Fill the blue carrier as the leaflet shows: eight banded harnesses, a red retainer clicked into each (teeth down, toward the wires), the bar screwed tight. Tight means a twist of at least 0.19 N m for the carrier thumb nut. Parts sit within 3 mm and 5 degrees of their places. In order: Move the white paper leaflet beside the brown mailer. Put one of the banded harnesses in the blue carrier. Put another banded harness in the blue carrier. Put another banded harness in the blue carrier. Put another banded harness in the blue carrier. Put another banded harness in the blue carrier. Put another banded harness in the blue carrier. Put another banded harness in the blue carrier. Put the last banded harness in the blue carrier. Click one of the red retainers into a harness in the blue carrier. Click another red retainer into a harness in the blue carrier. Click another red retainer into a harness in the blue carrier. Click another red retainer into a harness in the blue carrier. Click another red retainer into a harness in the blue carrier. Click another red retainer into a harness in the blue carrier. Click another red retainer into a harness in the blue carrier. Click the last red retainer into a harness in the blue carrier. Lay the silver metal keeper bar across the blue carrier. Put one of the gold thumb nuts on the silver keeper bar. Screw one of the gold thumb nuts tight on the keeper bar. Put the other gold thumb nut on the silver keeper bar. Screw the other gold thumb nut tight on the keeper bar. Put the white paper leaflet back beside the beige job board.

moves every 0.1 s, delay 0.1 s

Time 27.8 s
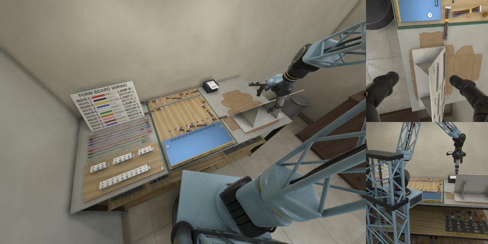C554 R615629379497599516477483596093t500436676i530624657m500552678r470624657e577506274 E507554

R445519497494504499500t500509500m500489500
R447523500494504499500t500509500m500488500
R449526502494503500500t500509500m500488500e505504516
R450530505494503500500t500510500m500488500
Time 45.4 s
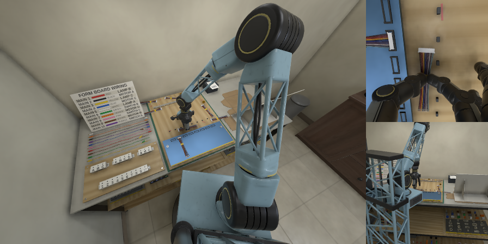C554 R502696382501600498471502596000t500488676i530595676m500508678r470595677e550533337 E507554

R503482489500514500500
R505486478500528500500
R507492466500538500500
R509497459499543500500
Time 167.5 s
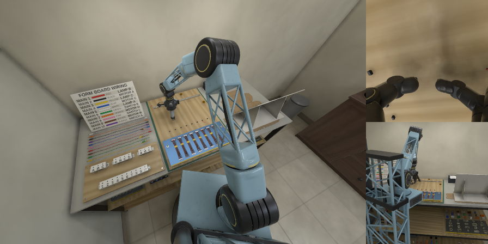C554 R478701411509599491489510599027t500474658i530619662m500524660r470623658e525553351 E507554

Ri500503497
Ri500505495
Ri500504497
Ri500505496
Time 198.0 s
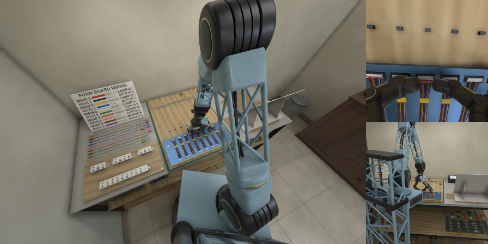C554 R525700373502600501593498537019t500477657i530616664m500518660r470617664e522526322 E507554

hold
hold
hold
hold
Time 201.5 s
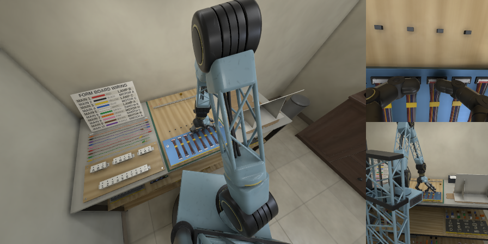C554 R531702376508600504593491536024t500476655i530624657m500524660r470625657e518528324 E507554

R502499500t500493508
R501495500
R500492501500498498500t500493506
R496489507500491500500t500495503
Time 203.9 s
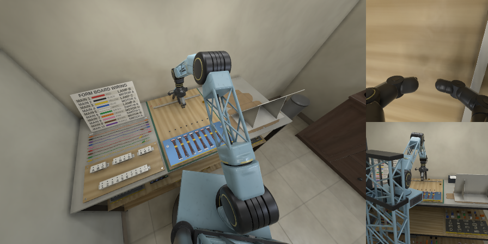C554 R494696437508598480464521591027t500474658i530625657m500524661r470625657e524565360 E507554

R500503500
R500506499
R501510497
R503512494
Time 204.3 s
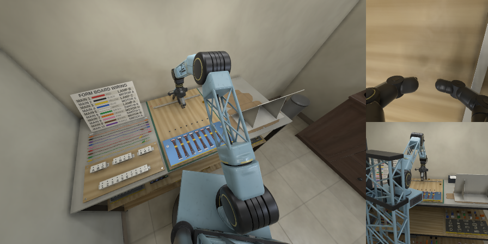C554 R494697437508598480464521591027t500474658i530625657m500524661r470625657e524566360 E507554

R505508488
R507503483
R508499480
R509500479
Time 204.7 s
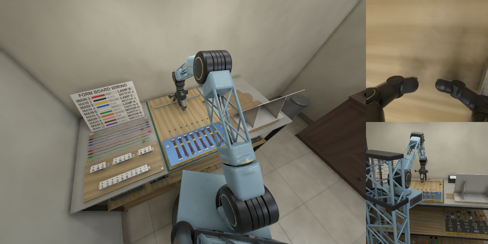C554 R496700433508598481464521591028t500474658i530625656m500524661r470626656e525564359 E507554

R509500480
R508500481r500499501
R506500485
R504500490
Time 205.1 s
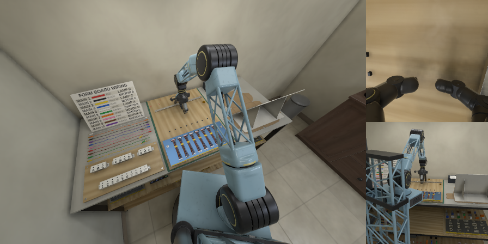C554 R499700425508598481464521591027t500474658i530625656m500524661r470626656e526558355 E507554

R502500495
hold
hold
R499497501r500499500
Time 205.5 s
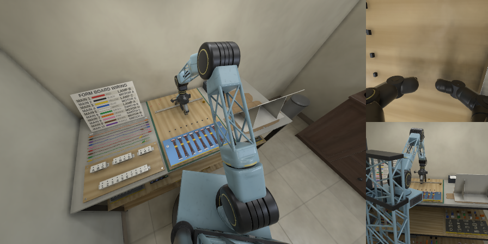C554 R500700422508598481464521591027t500474658i530625656m500524661r470626656e527556354 E507554

R499492503r500499500
R499488503r500497501
R499486502500498500500r500496502
R495488502501487500500r500503497
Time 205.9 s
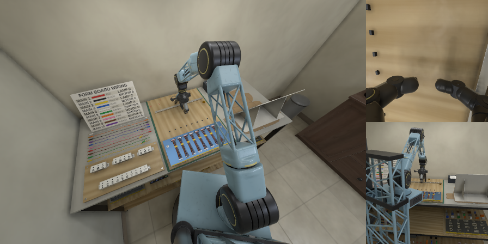C554 R500697423508598480464521591027t500474658i530625656m500524661r470619662e527555354 E507554

R489490504502476501500r500503497
R481496507502467501500r500505496
R475500510502464501500
R470504512502461501500r500505496
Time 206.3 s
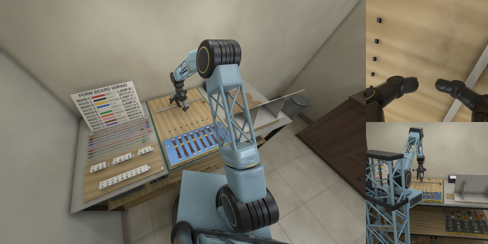C554 R495694426512598486435519573027t500474658i530625656m500524661r470618663e526554353 E507554

R468505514502459502500r500505496
R467505514502457503500r500504496
R467506515502456503500
R467506514501455503500r500504496
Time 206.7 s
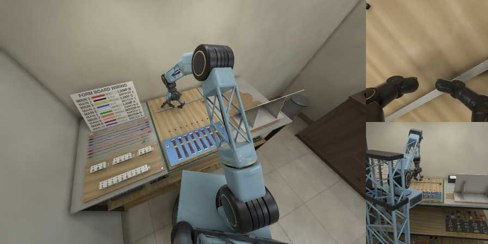C554 R482696431514599496404515525027t500474658i530625656m500524661r470621660e523558355 E507554

R467505514501454504500r500503497
R468505515500454504500
R468504516500454504500
R468506515499453503500r500503497
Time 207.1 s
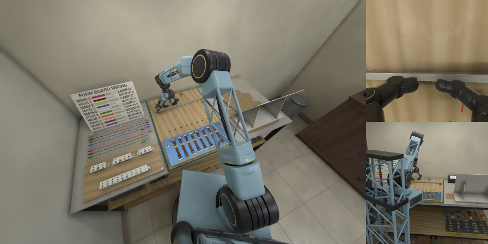C554 R469698438510599503408510462027t500474658i530625656m500524661r470620661e523565359 E507554

R468506515499453503500
R468505516499454503500r500503497
R468505516498456503500r500503497
R469505514498457502500r500503497
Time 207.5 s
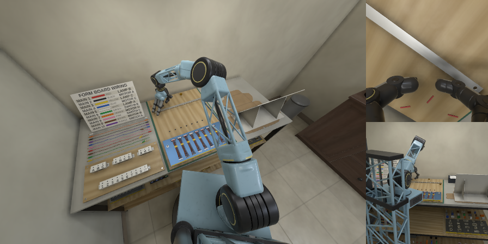C554 R455700444503600505450506414027t500474658i530625656m500524661r470618663e524576365 E507554

R472506513498458501500r500503497
R476505511498460501500
R482506509498462501500r500505496
R489506506499465501500
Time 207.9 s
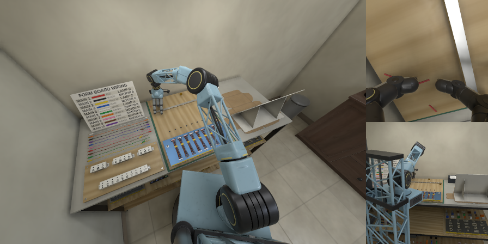C554 R445702449500600501505501400027t500474658i530625656m500524661r470616665e520590370 E507554

R495506503499469500500r500506495
R498504501500480500500r500505496
R499502500500492500500r500504496
hold
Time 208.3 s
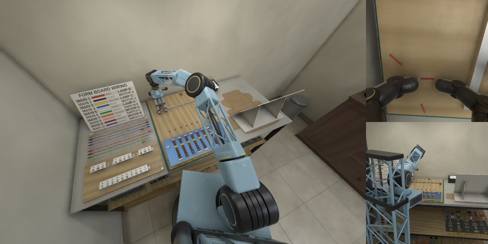C554 R442705450500600500541500409027t500474658i530625656m500524661r470622659e519597371 E507554

hold
hold
R501501500
R502503500
R502505499
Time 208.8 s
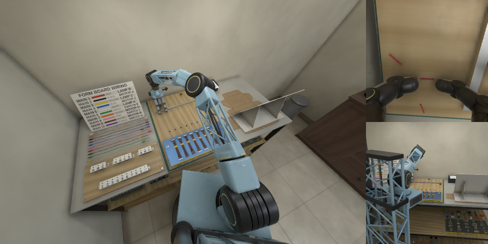C554 R443705450500600500540499408027t500474658i530625656m500524661r470624657e519597371 E507554

R501505499
hold
hold
Rt500503500m500496500
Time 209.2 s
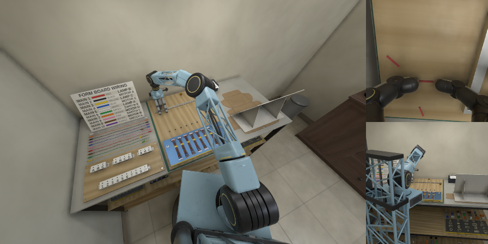C554 R443706450500600500540500408027t500474658i530625656m500524660r470624657e519598372 E507554

Rt500505500m500495500
Rm500495500
Rt500504500m500497500
Rt500499500i500499501r500499501
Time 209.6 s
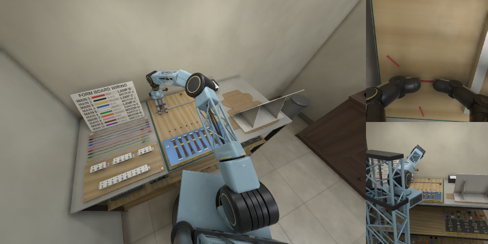C554 R443706450500600500540500408019t500478658i530625656m500520660r470624657e519598371 E507554

Ri500495504m500498499r500496503
Rt500500499i500494505r500494505
Ri500494505
Ri500495504r500496503
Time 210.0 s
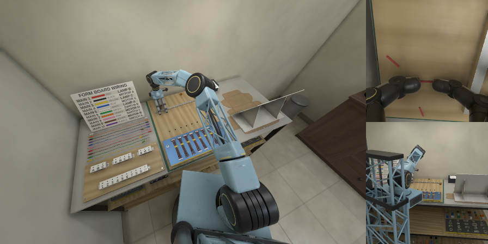C554 R443706450500600500540500408019t500477657i530621660m500519660r470620660e519598371 E507554

Rr500496503
R500500501
R500498501
R500495500i500497503
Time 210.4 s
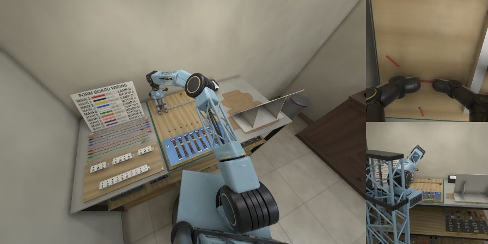C554 R443706450500600499540499408019t500477657i530619662m500519660r470618662e519598372 E507554

R500490500r500498502
R500486500501506500500
R501484499500518500500i500500499r500499501e504490498
R503483494500529500500i500502498e505483497
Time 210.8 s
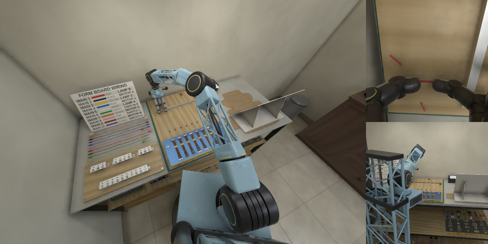C554 R443702450500600500535500406019t500477657i530616664m500519660r470616664e519596371 E507554

R508483487499534500500i500500499
R512486478500536500500i500499501
R516492471500538500500
R518497467499540500500
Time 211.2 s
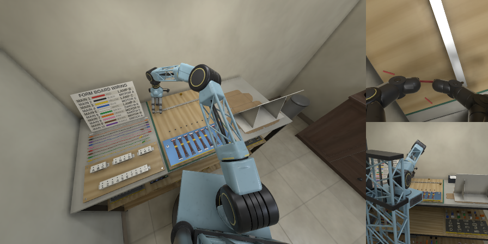C554 R446697444500600500488500401019t500477657i530616664m500519660r470616664e522586369 E507554

R519499466499541500500
R519499467499543500500
R518499466499544500500
R518499466499545501500
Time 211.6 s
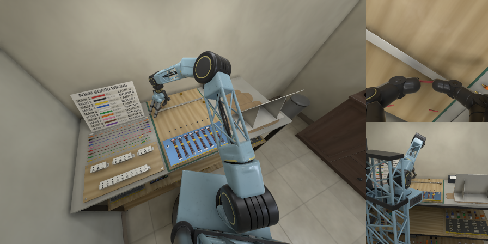C554 R454696430500600501434500424019t500477657i530615665m500519660r470616664e526569362 E507554

R519499466499545500500
R519498466499546500500
R518499466498547500500
R518500466499548500500
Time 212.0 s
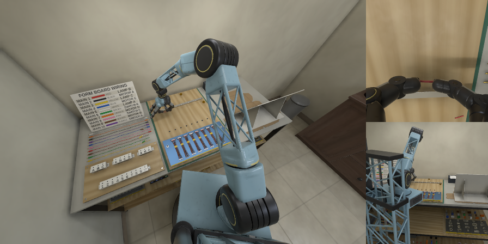C554 R461696417499600501402499479019t500477657i530615665m500519660r470616664e525555353 E507554

R519500466499548500500
R518499466499548500500
R519499466499548500500
R519499466499548500500
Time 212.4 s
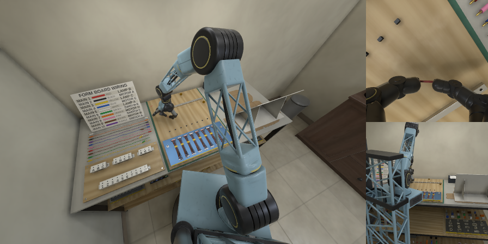C554 R468696403499600501411498545019t500477657i530615665m500519660r470616664e521543342 E507554

R518500466499548500500
R518500466499547500500
R518500466499547500500
R519499466500546499500
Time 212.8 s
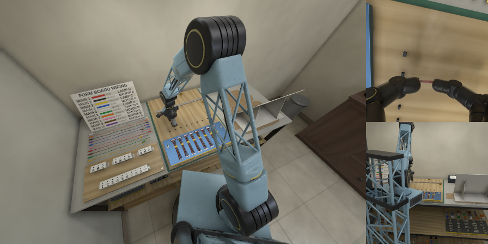C554 R476696389499600501459499591019t500477657i530615665m500519660r470616664e516535331 E507554

R519499466500545499500
R518499466499544500500
R518500466499543500500
R519500467499542499500
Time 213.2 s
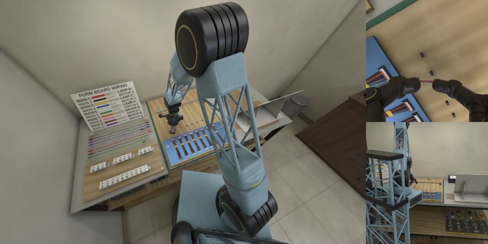C554 R483695376500600502521499598019t500477657i530615665m500519660r470616664e511528320 E507554

R517500469500540499500
R515500473500538500500
R513501477500537500500
R509503483499535499500
